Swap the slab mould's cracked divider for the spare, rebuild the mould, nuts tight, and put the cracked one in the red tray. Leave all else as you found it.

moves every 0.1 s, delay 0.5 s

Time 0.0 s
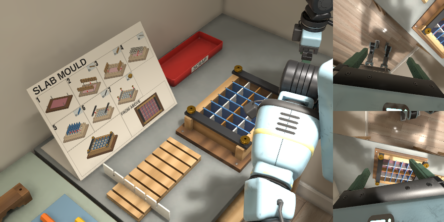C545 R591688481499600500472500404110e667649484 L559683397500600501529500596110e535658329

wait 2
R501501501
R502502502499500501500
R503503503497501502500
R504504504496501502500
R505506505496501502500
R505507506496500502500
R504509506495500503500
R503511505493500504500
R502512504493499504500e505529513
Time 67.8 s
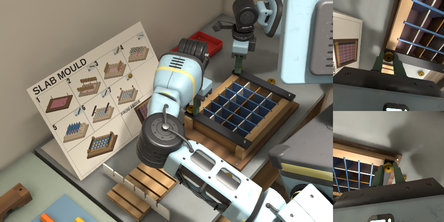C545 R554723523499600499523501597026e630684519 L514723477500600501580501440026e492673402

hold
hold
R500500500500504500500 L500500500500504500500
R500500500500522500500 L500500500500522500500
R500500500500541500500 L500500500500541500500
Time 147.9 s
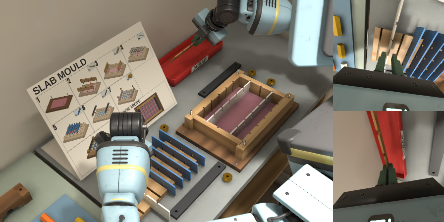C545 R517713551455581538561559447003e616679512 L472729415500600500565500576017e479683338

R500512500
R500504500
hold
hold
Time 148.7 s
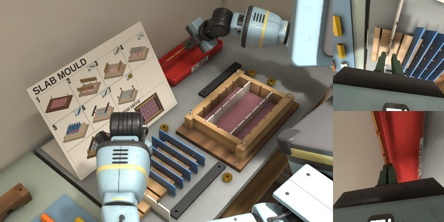C545 R511727562449574544556568452003e611688509 L472729415500600500565500576017e479683338

R501518499500502500500
R501523499500503500500e500507500
R501521499500502500500
R501516500
R500510500500501500500
R500505500
hold
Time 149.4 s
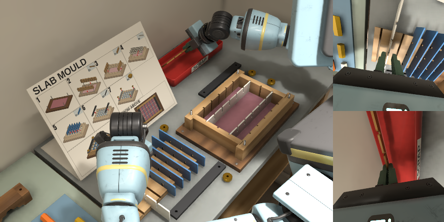C545 R511731562449574544555567451003e611691509 L472729415500600500565500576017e479683338

hold
hold
R500500500
R500500500500500500514 L500505500
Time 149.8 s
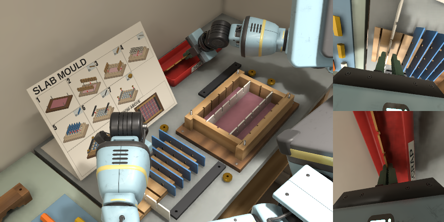C545 R512738562450574545554567449003e611693509 L472729415500600500565500576017e479683338

L500513500
R501499499 L500519499
R502497498 L499520499
R504495497 L500515500
R505493496 L500507500501500500500
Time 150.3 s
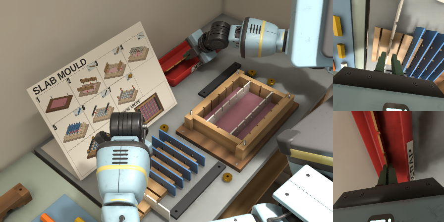C545 R512739562450574546554567449006e611693509 L472729415500600500565500576017e479683338

R507491495
R507489493
R506483495
R503472498
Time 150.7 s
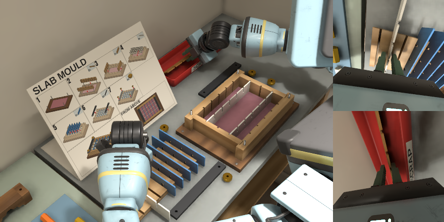C545 R512738561450574546554567449017e611693509 L472737414500600500565500576017e479686337

R507463499498500499500
R516461497496500497500
R531471495493500493500
R545488493490500490500e529486512
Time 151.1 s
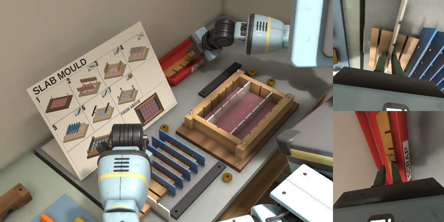C545 R515734559450574546554567449017e616691512 L472738414500600501565499576017e479686337

R554501492488500487500e534490512
R557504491488500487500e533493512
R557505490487500486500e531496509
R557503490487500486500e530496507
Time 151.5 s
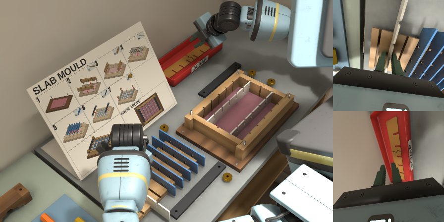C545 R520718558453577543556564447017e619684514 L472738414500600501565499576017e479686337

R557501490487499487500e529496506
R558504490487500487500e529499505
R556502491488500487500e528498503
R555503491488500487500e526499502
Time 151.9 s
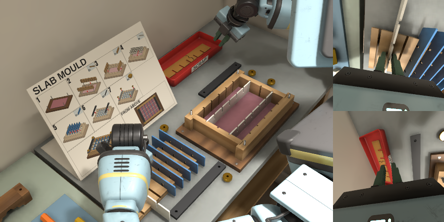C545 R540718555465588531564547439017e633680519 L472738414500600501565499576017e479686337

R545506492490500489500
R528512495493500493500
R513513497496500496500
R504508499
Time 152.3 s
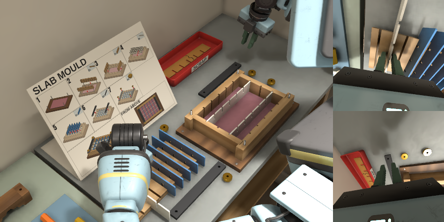C545 R567718550485598512572519433017e647678522 L472738414500600501565499576017e479686337

hold
hold
R500500500
L500500500500500500483
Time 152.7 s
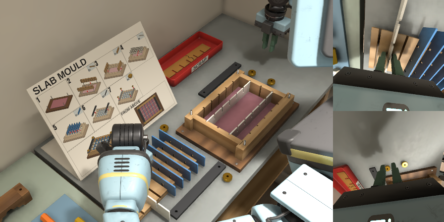C545 R583721547498600500573502432017e656679522 L472738414500600501565499576017e479686337

hold
hold
hold
L500499500
L500496500
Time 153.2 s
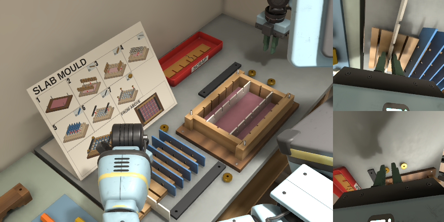C545 R584723547499600499573500432017e656680522 L472738414500600501565499576017e479686337

L500489500
L500482500
L500476500
L500473500
L500475500
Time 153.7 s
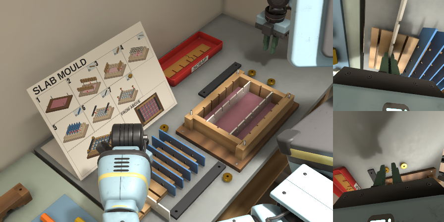C545 R584723547499600499573500432017e656680522 L472738414500600501565499576004e479686337

L500481500
L500488500
L500495500
hold
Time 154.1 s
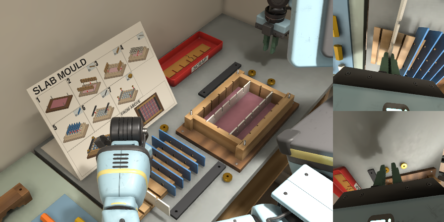C545 R584723547499600499573500432017e656680522 L472731414500600501565499576004e479684337

L500500500
hold
L501495501
L504485504500498500500e499492505
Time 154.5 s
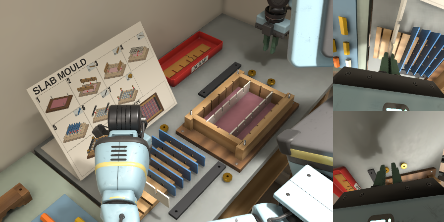C545 R584723547499600499573500432017e656680522 L472722414500600501565499576004e479682338

L513482512500493500500e498489512
L526487524500485500500
L535494532499480500500
L539499535499478500500
L539499536500478500500
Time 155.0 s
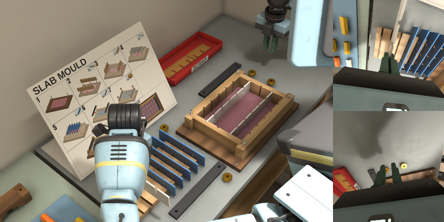C545 R584723547499600499573500432017e656680522 L472721414500600501565499576004e479682338

L540499536501477500500e500494541
L540499535500477501500e503490543
L540499536500477501500
L540498537501477500500
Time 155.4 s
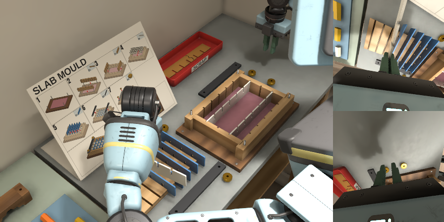C545 R584723547499600499573500432017e656679522 L482715423500600500549500587004e477678348

L539501535500478500500
L540500536500477500500
L540500536501477500500
L539500536501477500500e521492543
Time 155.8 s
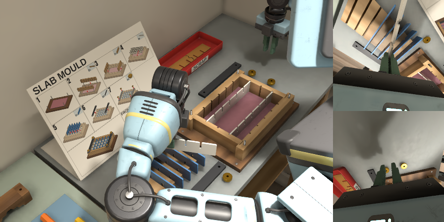C545 R584723547499600499573500432017e656680522 L500715438499600500517500598004e477676366

L539499536500477501500e525490543
L540499536500478501500e528492542
L540500536501478500500
L539500535501478500500
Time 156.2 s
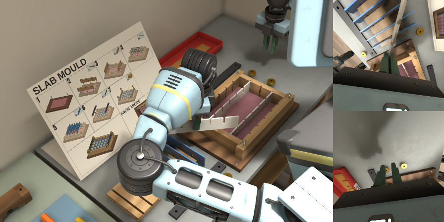C545 R584723547499600499573500432017e656680522 L518715454499600499483501599004e483674387

L537501534500478500500
L531507527500482500500
L518514516501490501500
L506514506501496500500
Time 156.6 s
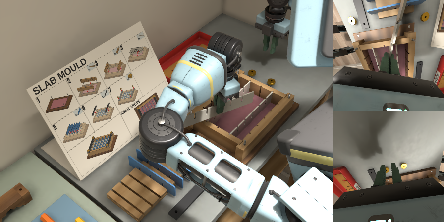C545 R584723547499600499573500432017e656680522 L533715468498600499455500589004e494670406

L501507501
L500502500500500500500
L500500500
hold
